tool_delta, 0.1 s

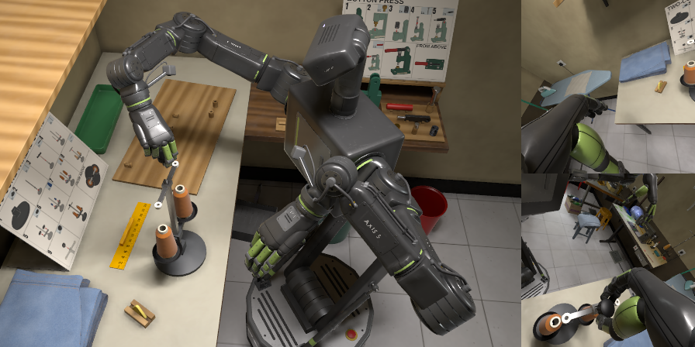R -219 901 841, -1 100 0, 60 1 -80, 22, tips 15 28 124, 24 64 125, 6 66 125, -10 43 56, -22 41 51. L 49 864 547, 0 100 1, 89 0 45, 96, tips 15 12 123, 21 -106 124, 4 -106 125, -13 -107 122, -28 -104 102. Base. Camera 1311, 2 75 66, 100 -2 0

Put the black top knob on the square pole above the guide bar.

R485519521500500492485t501511497i499495498m500495498r500499500l501499501 L499500500500500500500 B500500500
